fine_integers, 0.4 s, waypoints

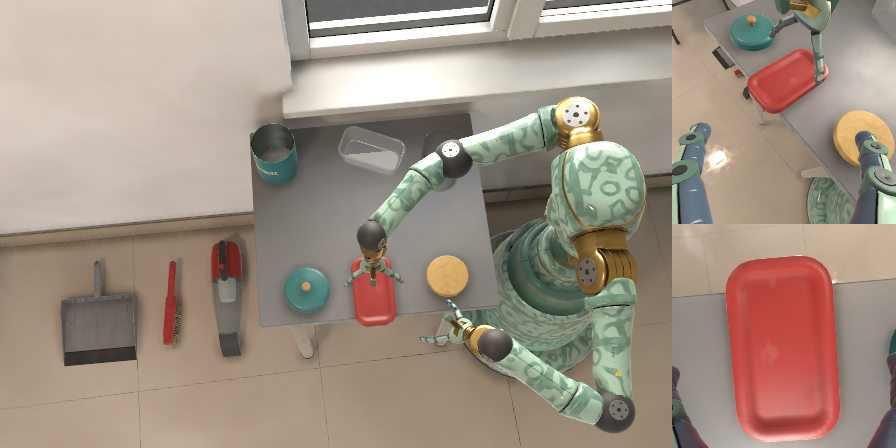R 521 87 64, 1 38 -93, 100 -2 1, 83, tips 0 -65 87, 0 62 89. L 399 210 178, 56 -50 -66, -66 -75 0, 83, tips 0 50 96, 0 -49 97. Camera 588 570 1839, 0 -34 -94, -100 8 -3
52124,8722,6440,-20335,-19934,-4062,8320,0,-6459,8659,0,6229,8851,39866,21048,17809,24557,-9221,11051,8320,0,4966,9636,0,-4935,9670

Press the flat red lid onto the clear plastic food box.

52053,8680,5519,-20150,-20209,-3826,8320,0,-6559,8559,0,6515,8610,39858,21048,17805,24562,-9223,11046,8320,0,4966,9636,0,-4936,9670
